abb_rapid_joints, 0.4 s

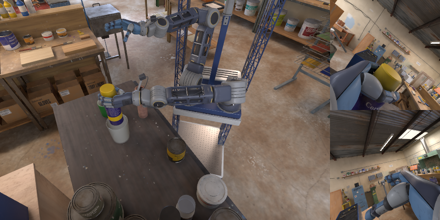R joints 19 -31 -24 122 48 -17 5, 440 -462 460, 92 -35 -16, -26 -88 39, 81, tips 13 -10 103, 18 89 104, 3 90 105, -11 90 102. L joints -6 55 75 74 -42 -2 79, 650 -444 305, -35 -94 -1, -94 35 0, 50, tips 11 -7 104, 17 -70 105, 3 -69 105, -11 -71 102. Torso joints 649. Camera 1144 -75 803, -67 -16 -73, -24 97 0
T_ROB_R: MoveAbsJ [19.3,-31.2,-23.9,121.5,47.8,-17.0,5.3], vmax, fine, tool0;
T_ROB_R: g_MoveTo 80.6;
T_ROB_R: Set_thumb [12.5,-10.3,103.3];
T_ROB_R: Set_index [17.8,89.0,104.3];
T_ROB_R: Set_middle [3.3,89.6,105.3];
T_ROB_R: Set_ring [-10.6,89.9,102.2];
T_ROB_L: MoveAbsJ [-5.9,55.4,74.9,73.6,-41.9,-2.0,78.8], vmax, fine, tool0;
T_ROB_L: g_MoveTo 50.1;
T_ROB_L: Set_thumb [11.3,-6.6,104.3];
T_ROB_L: Set_index [16.8,-69.5,104.6];
T_ROB_L: Set_middle [2.7,-69.0,105.2];
T_ROB_L: Set_ring [-10.7,-70.6,102.2];
Set_torso [649.0];

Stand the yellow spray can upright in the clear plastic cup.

T_ROB_R: MoveAbsJ [19.3,-31.2,-24.0,121.6,47.7,-17.1,5.3], vmax, fine, tool0;
T_ROB_L: MoveAbsJ [-5.7,57.8,68.8,80.2,-42.3,-11.7,78.3], vmax, fine, tool0;
T_ROB_L: g_MoveTo 35.2;
T_ROB_L: Set_thumb [13.5,-41.7,97.6];
T_ROB_L: Set_index [16.7,-48.3,101.2];
T_ROB_L: Set_middle [3.4,-55.8,101.5];
T_ROB_L: Set_ring [-10.5,-63.2,101.3];
